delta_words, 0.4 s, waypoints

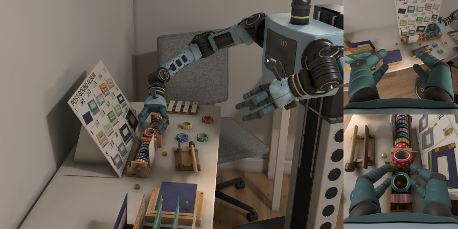R -72 759 1527, -9 65 -76, -99 0 12, 36, tips 19 -26 131, 19 26 131, -19 28 132, -19 -28 132. L 202 497 1138, -79 53 32, 37 0 93, 56, tips 19 36 131, 19 -36 131, -19 -36 131, -19 36 131. Base. Camera 814, 0 42 91, 100 0 0

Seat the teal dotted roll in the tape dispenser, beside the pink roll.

R right 1 up 35 away 8 tipaway 0 open 1t500500500i500500500m500491498r500509498 L away 1 open 1t500500500i500500499m500500500r500500500 B500500500
